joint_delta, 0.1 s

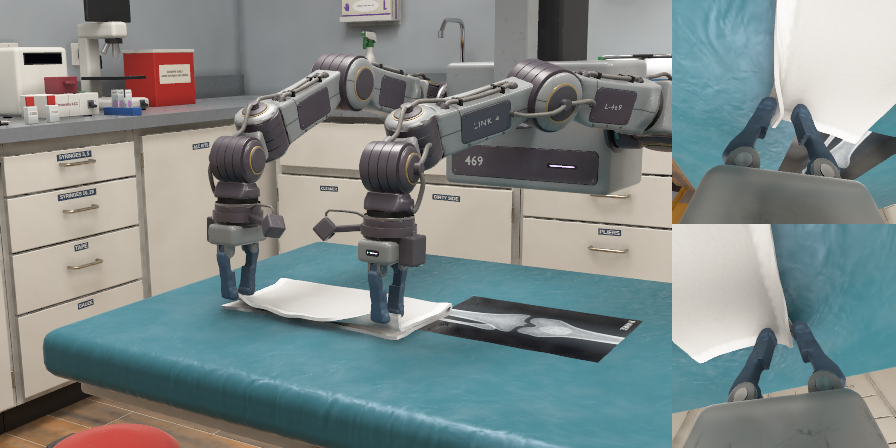R joints 109 -4 -3 45 -8 -61 -83, 561 -186 32, 5 0 -100, 100 6 5, 18. L joints 106 -19 19 37 32 -62 -93, 531 47 32, 5 0 -100, -100 -6 -5, 18. Torso joints 303. Base. Camera 1389 653 344, -77 -61 -19, -62 78 -2

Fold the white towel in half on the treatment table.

R542500500537494495503513 L543507521538514498495513
